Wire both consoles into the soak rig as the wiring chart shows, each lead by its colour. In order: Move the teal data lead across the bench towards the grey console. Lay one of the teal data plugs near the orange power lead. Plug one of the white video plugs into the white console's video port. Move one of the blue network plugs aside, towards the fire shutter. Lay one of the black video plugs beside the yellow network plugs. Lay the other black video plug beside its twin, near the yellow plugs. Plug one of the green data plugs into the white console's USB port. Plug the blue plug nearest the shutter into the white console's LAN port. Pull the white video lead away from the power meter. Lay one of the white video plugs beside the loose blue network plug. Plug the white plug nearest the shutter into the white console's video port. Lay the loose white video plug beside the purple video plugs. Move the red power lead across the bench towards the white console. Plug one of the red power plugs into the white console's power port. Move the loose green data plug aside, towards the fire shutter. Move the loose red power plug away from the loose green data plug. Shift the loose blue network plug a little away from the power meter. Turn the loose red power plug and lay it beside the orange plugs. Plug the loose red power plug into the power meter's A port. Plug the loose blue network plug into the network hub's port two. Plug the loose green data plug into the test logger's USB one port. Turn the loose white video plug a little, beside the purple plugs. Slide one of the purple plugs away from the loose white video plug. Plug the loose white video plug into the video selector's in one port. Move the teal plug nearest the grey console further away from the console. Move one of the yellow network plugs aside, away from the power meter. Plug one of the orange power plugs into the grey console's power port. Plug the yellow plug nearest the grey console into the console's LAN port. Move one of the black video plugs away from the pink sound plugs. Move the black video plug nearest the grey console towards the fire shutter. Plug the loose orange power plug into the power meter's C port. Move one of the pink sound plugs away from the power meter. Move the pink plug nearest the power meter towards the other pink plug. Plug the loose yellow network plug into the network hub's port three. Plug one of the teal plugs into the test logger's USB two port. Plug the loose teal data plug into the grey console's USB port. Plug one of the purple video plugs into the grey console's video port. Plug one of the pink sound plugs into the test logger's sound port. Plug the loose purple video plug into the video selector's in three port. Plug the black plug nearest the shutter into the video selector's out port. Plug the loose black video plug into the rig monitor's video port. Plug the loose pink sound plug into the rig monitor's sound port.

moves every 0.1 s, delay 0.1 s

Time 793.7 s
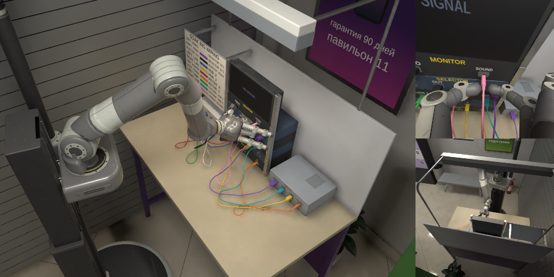C543 R546767552582536545551491414013t500480658i530623658m500517660r470625657e470654480

hold
hold
hold
hold
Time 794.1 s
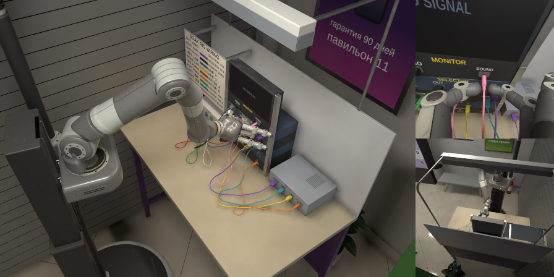C543 R546767552582535545551491414013t500480658i530623659m500517660r470624657e471655479

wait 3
R500500500500500499500t500505500i500502498m500495500
hold
R501500500t500505500m500495500
R501500500t500504500m500495500
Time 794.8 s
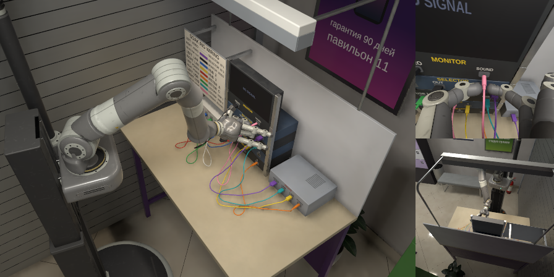C543 R546767552582534545551491414007t500483658i530622659m500514660r470624657e472656479

R502500500t500500499m500499499
R503500501t500503498i500501499m500494497r500498501
R504499502t500506496i500497502m500489494r500495505
R505499503t500508495i500493505m500486492r500493506
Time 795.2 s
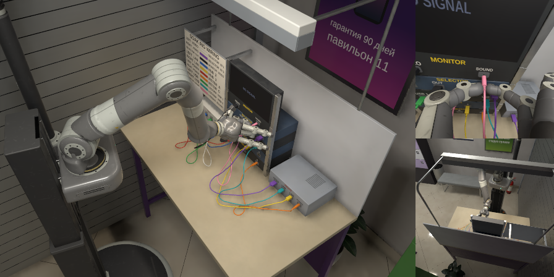C543 R547767552582534545551491414003t500485658i530622660m500512660r470624658e472656479

R507499503i500492506m500486493r500492506
R508499504i500495504r500492506
R508498504t500508496i500498501r500492506
R509498505r500492505
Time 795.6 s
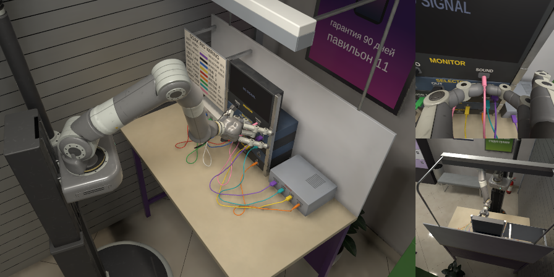C543 R547767553582534545551491414003t500485657i530609670m500511659r470614665e472656479

Rr500492505
R507500504i500503498r500493505
R506499502r500492504
Ri500504497r500496502
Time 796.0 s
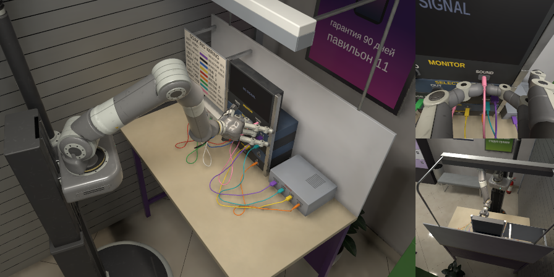C543 R548767553582534545551491414003t500485657i530604673m500511659r470606671e472656479

Rr500500499
Rr500498501
Ri500506496m500487494
R504499502t500502498i500506496m500495496r500503498
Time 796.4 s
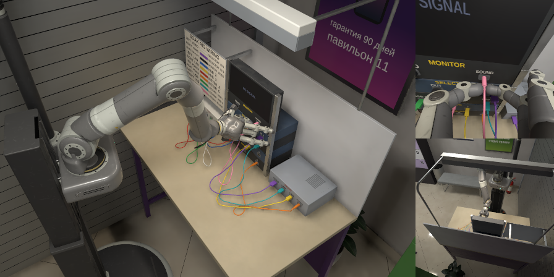C543 R548767553582534546551491414003t500485657i530602674m500511659r470601673e472656479

R503500501t500490501i500512492m500510500r500515490
R500500500t500481502i500517488m500520501r500516490
R497499498t500479503i500516488m500522502r500516489
R494496496t500486502i500509493m500514501r500512491
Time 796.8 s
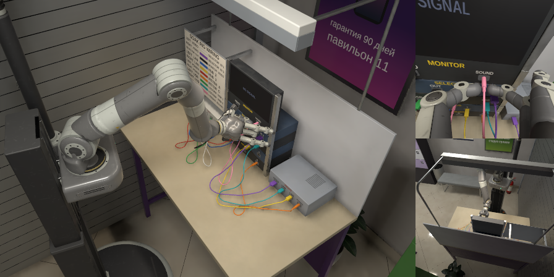C543 R548767553582534545551491414018t500478658i530611668m500519659r470611667e472656479

R493493495t500494501i500505496m500505500r500509493
R490487494t500498500i500505496m500501500
R485481491t500500499i500505496
R477479485498500504500i500505496
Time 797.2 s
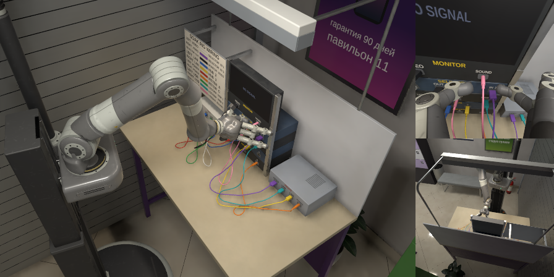C543 R545764551582534545551491414045t500465659i530620661m500533660r470624657e469653478

R471481481495500509500
R469490480493501513500
R470501481492501515500i500502498
R474507483492501516500
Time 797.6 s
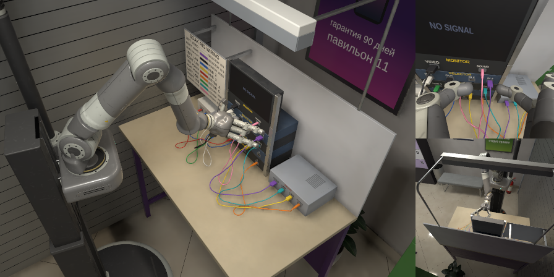C543 R533756543578546542551492415044t500465658i530623659m500533660r470625657e455637476

R476507483492502516500
R475506484492502515500
R475505485493501514500
R480502487494500511500
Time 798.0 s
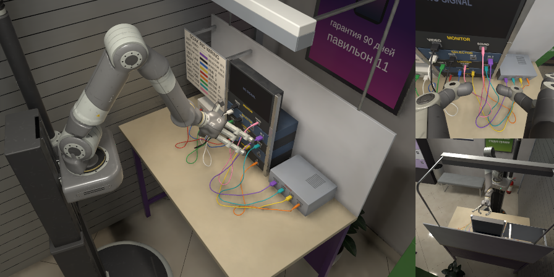C543 R521760536566566534551494414044t500465658i530623659m500533660r470625657e441628478

R486500490496500508500i500503497
R492500495
R498500499
R501500500499500501500
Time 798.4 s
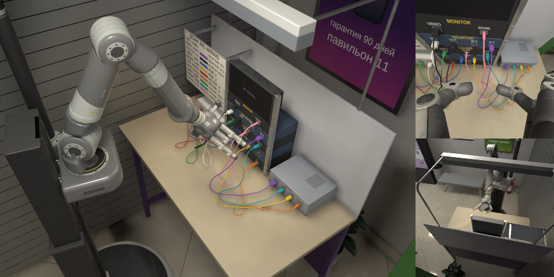C543 R514760532558575530551495414044t500465658i530623659m500533660r470625657e434624478

hold
hold
hold
Rt500494507m500507507
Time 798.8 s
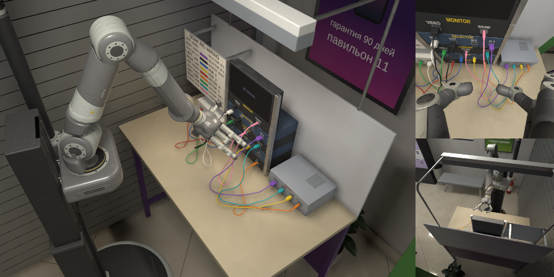C543 R515760532558576530551495414044t500465658i530622659m500533660r470625657e434624479

Rt500476518m500525517
Rt500459519m500544518
Rt500455511m500547509
hold
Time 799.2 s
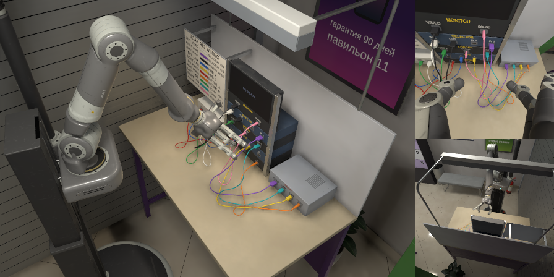C543 R515760532558576530551495414110t500435678i530622659m500569679r470625657e433624479

Rt500480497m500514498
hold
Rm500501500
R499500501t500502499i500502498m500495500
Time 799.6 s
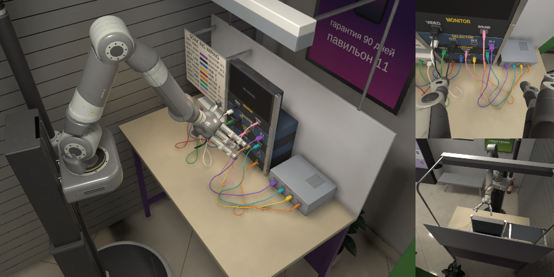C543 R515760532558576530551495414152t500408676i530622659m500590678r470625657e433624479

R496500505t500511500m500487501
R493499511t500511500m500488500
R491498515t500510500m500489500
R489498518t500508499m500490499
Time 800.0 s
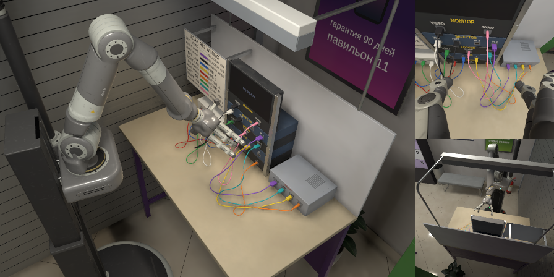C543 R513760535558576530551495414136t500418677i530621660m500577679r470625657e433623481

R487498520t500507499m500489499
R486498522t500506500m500489500
R485498524t500507500m500488500
R483498527t500508500m500487500
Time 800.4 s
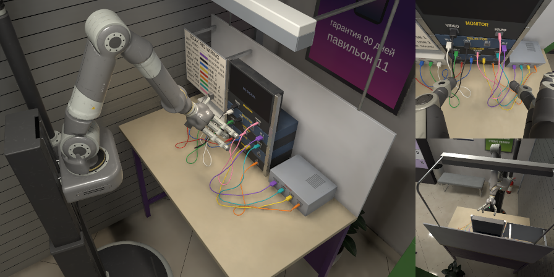C543 R507759544558576530551495414114t500426676i530621660m500564678r470625657e430623487

R482498529t500509500m500488500
R482497529t500509499m500488500
R482497530t500509499m500488500
R482498530t500509500m500488500
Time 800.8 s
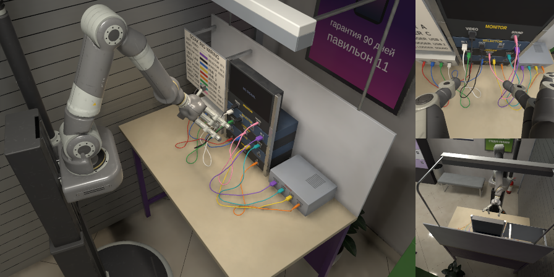C543 R499758557558576530551495414089t500436676i530621660m500549678r470625657e426622494

R482498530t500510500m500488500
R482498530t500510500m500488500
R482499530t500510500m500488500
R483499531t500512500m500488500
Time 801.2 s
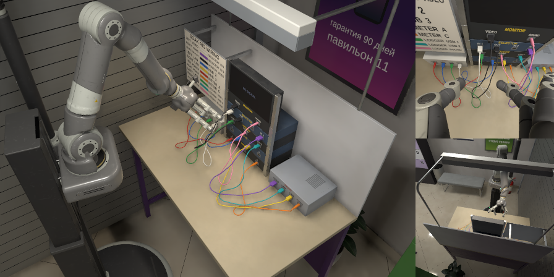C543 R491757570558576530551495414064t500447676i530621660m500534678r470625657e422623501

R484501531500500499500t500512500m500488500
R484502531t500512500m500495500
R485504531501501499500t500512500m500495500
R486505532501501498500t500512500m500498500
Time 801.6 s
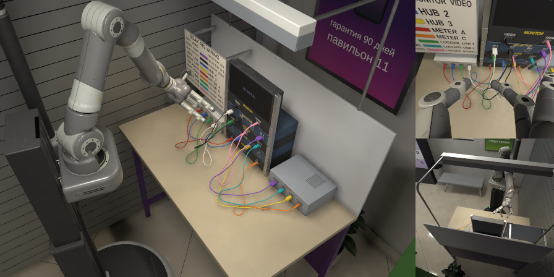C543 R484758584559576529551494414039t500460676i530621660m500523678r470625657e422625509

R487508533501500498500t500512500
R488511532501500497500t500512500
R490514531501501497500t500501500m500495499
R492516532501501497500t500502500m500499500e508520528
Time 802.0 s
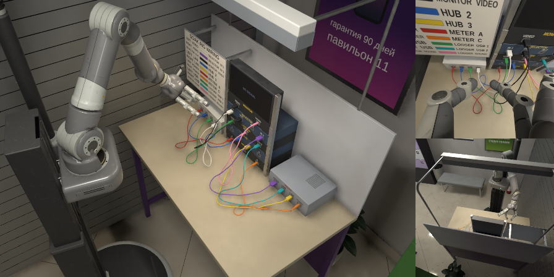C543 R478762599562573529549493413024t500473676i530621660m500521678r470625657e423631520

R494519530501501497500t500502499m500498499
R497521527501501497500t500507498i500501499m500494498r500498502
R500523523502501497500t500501500i500503497m500501500r500500499
R502526520502500497500t500502499i500502498m500497499r500499501
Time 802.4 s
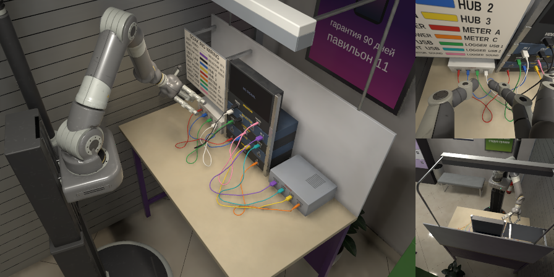C543 R476771612565570529547492412016t500476675i530621661m500516677r470624658e426641533

R506529516501500497500t500501501i500505496m500505502r500502498
R509531513501501497500m500504501
R511531510501501497500
R512532508501500498500
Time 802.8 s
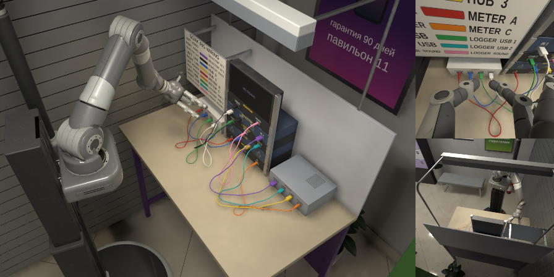C543 R479784619569567528545491411019t500477676i530624658m500520678r470623659e429653544

R513530505501500498500
R512528504
R511526504501500499500
R510524503e510523508
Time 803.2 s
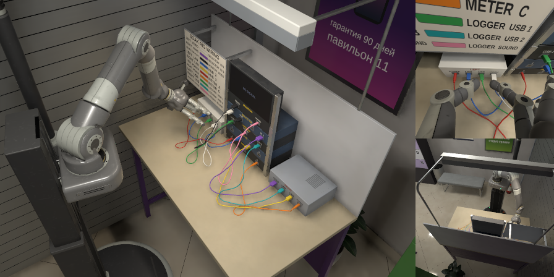C543 R485797621570565529545491411020t500477676i530625657m500521678r470623659e432666552

R509522502
R509520502
R507517502
R506515502
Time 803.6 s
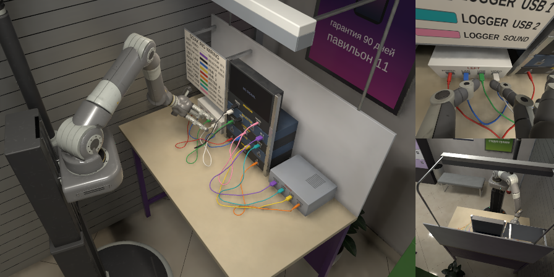C543 R489807623571565529545491411020t500477676i530625657m500521678r470623659e435675555

R505513502
R504511501
R502506501
hold
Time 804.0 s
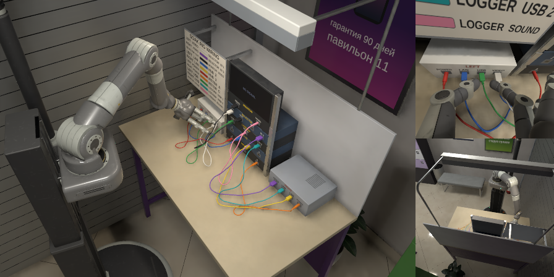C543 R491813623571565529545491411020t500477676i530625657m500521678r470623659e437681556

R500499500
hold
R501500499500500499500
R502505500498498498500
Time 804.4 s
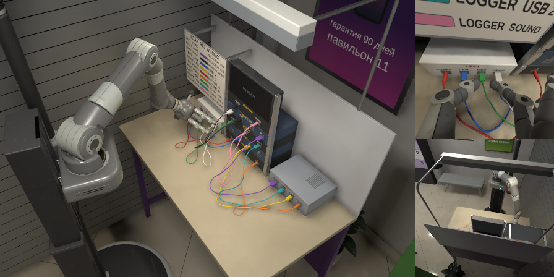C543 R491812624571564529545491411020t500477676i530625657m500521678r470623659e437681556

R503510500496496497500
R505513501
R506515501
R505515501
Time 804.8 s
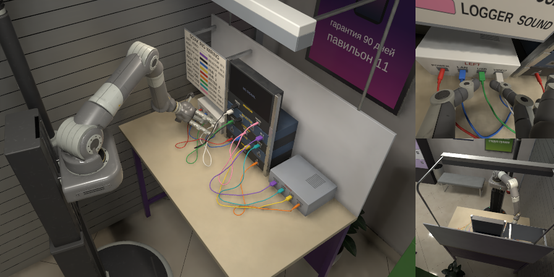C543 R493817624572563529547486413020t500477676i530625657m500521678r470623659e437685558

R502513500
R501508501
R500506500
hold
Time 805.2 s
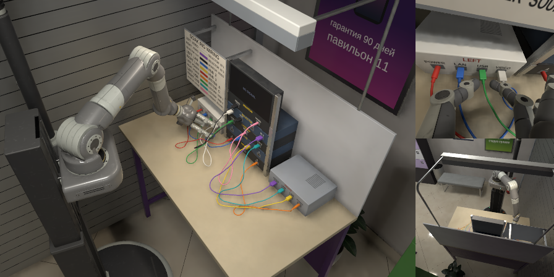C543 R494822624572563529547486413020t500477676i530625657m500521678r470623659e438690559

hold
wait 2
R500500501t500505500m500496500r500502498
hold
R500500501t500505500m500496500
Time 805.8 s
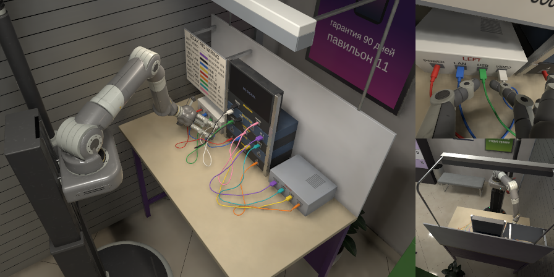C543 R494823624572563529547486413019t500478676i530625657m500520678r470623659e438691559

R500500501t500505500m500495500
R500500501t500505500
Rt500505500m500495500
R501499501t500499500m500495500
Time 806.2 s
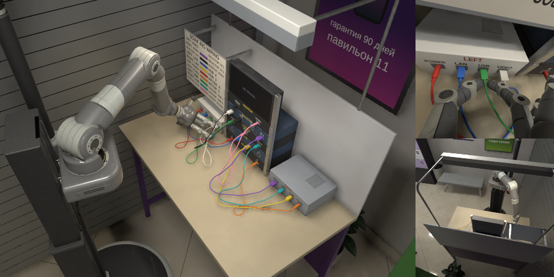C543 R494823625572563529547486413007t500484676i530625657m500514678r470622660e438692559

R501499502t500502499i500499501m500497499
R501499503t500506498i500496503m500492497r500500499
R502500503t500507498i500493506r500497502
Ri500493506m500493497r500497503
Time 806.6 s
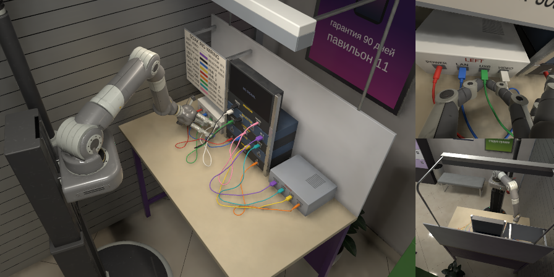C543 R494823626572563529548486413004t500485676i530624658m500512678r470621660e437692559

R504499501t500506498i500492506m500492497r500498501
R505499502t500507497i500492506m500491496r500498501
R505499502t500508497i500492506m500489496r500495503
Ri500492505r500492505
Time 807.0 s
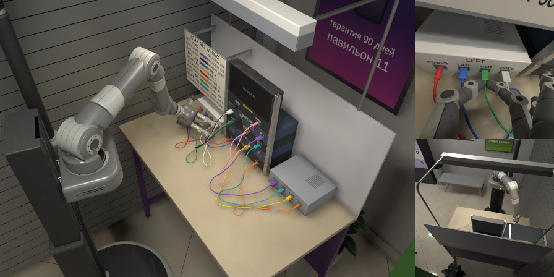C543 R494823626571564529548486413003t500486676i530614666m500512678r470615665e437692559

Ri500492505m500489496r500492505
Ri500493504r500492505
Ri500493504r500492505
Ri500494503r500492505
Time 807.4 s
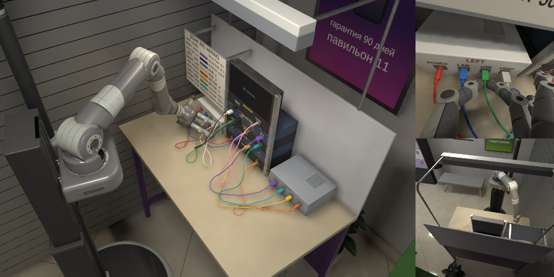C543 R494823626571564529548486413002t500486676i530605672m500512678r470606671e437692559

R504499500
R502499499i500496502
R501500499
R501500499i500497501
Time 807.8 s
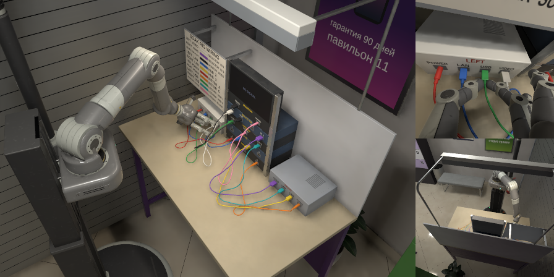C543 R494823626572563529548486413002t500486676i530599675m500512678r470599675e437692559

R500500498
Ri500498501
Rt500507497m500491496
Rt500504499i500501500m500494498r500501499
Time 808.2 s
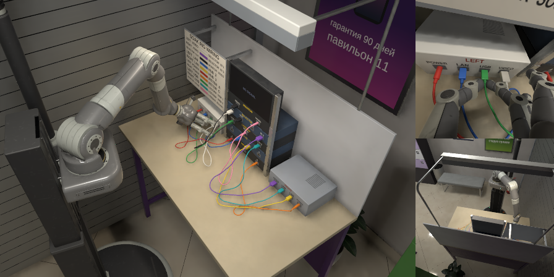C543 R494823626572563529548486413002t500486676i530595676m500512678r470598675e437692559

Ri500505497m500495498r500503498
Ri500508496r500505497
Ri500508496r500506496
Ri500506496r500505497
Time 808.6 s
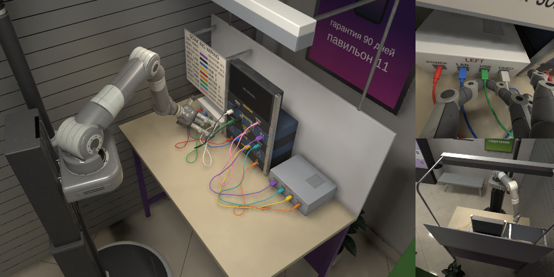C543 R494823626572563529548486413003t500486676i530599674m500512678r470601674e437692559

R499500499
Ri500503498r500503498
R499500499
R498500499
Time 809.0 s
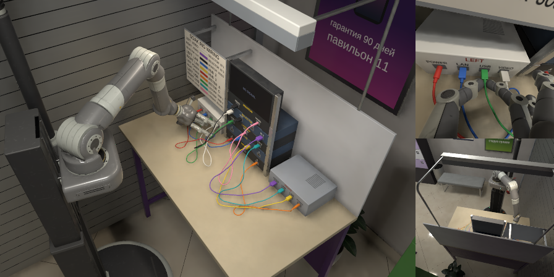C543 R494823626572563529548486413003t500486676i530606670m500512678r470606670e437692559

hold
Rm500494498
R499499499t500505498i500499501r500499501
Rt500506498i500497502m500492497r500497502
Ri500494503m500491496r500494504
Rt500506497i500494503r500494503
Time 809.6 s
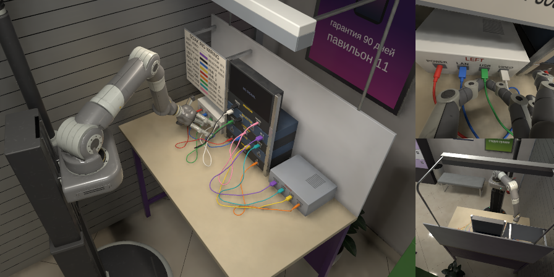C543 R493823625572563529547486413002t500487676i530605671m500512678r470605671e437691559

Rt500498499i500502499m500500498r500502499
R500499500t500482500i500514492m500516500r500515490
Rt500472500i500516490m500527500r500519487
R501499500t500475500i500515489m500526501r500517487
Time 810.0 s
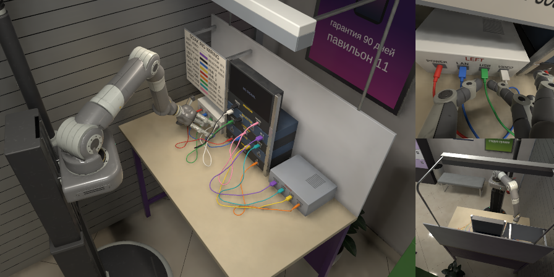C543 R493823625572563529547486413018t500478676i530611668m500519677r470611667e437691559

R501498500i500510491r500510492
R500495500t500490499i500507494
R499491500t500491500
R499487501t500492500m500505500r500501499
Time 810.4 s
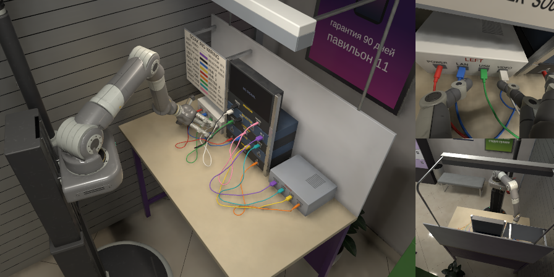C543 R493821625572563529547486413055t500460675i530624658m500539678r470624657e437691559

R497483500t500493500m500502500
R495478500t500493501
R491472497t500498501m500499500
R487466496t500502500
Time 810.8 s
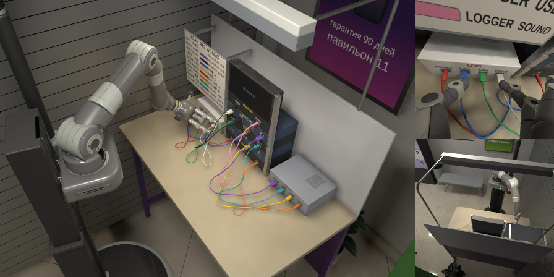C543 R491813625572563529548486413065t500453676i530624657m500541678r470624657e436684558

R484464495500500501500t500504500e494466488
R482465495500500502500
R481466493500500504500
R479467492500500505500
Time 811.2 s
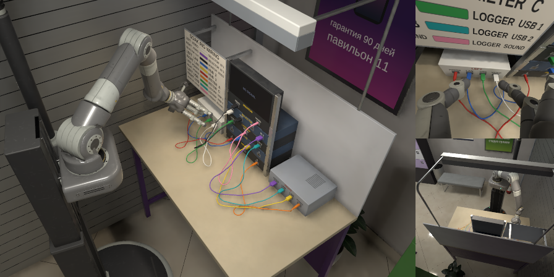C543 R484798623570565530548488413061t500456676i530624657m500541678r470624657e433669553

R477468491500500505500
R477470489499500505500
R476472487499500506500
R475475486500499506500
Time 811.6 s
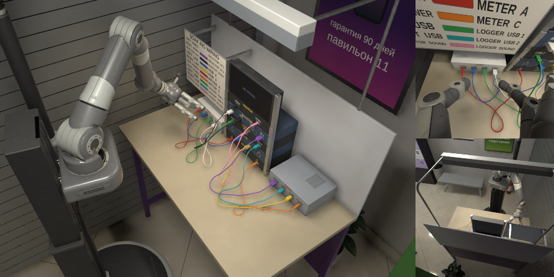C543 R473784618565570531550492414061t500457676i530624657m500541678r470624657e429654545

R475479486500499504500
R477483487500500503500
R481487490
R486491491
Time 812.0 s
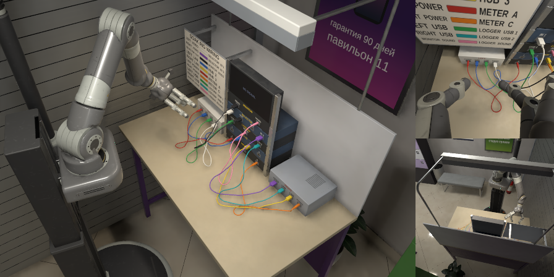C543 R463775612560573532551495414061t500457676i530624657m500541678r470624657e424643537

R492496495
hold
hold
R500500500
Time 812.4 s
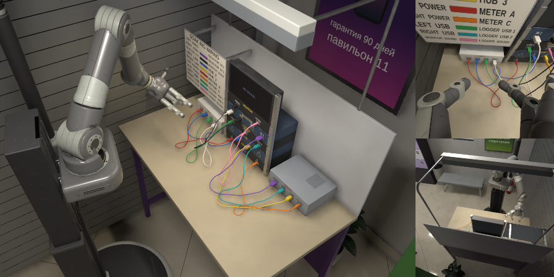C543 R460773611560573531551495414061t500457676i530624657m500541678r470624657e421640535

hold
hold
hold
hold
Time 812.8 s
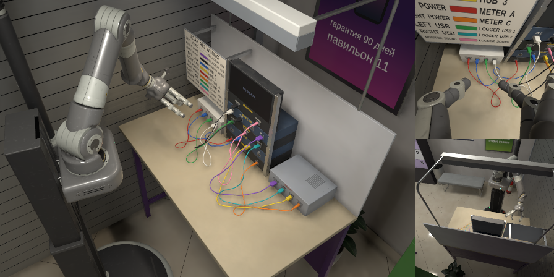C543 R460773611560573531551495414061t500457676i530624657m500541678r470624657e421640535

hold
hold
hold
hold
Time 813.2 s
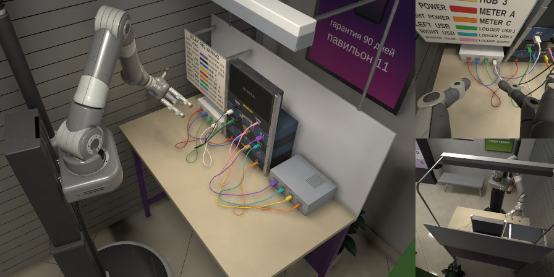C543 R460773611560573531551495414061t500457676i530624657m500541678r470624657e421640535

hold
hold
hold
hold
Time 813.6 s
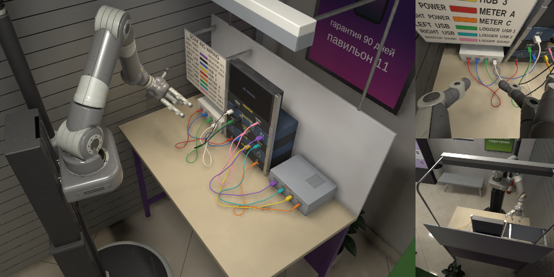C543 R460773611560573531551495414061t500457676i530624657m500541678r470624657e421640535

done
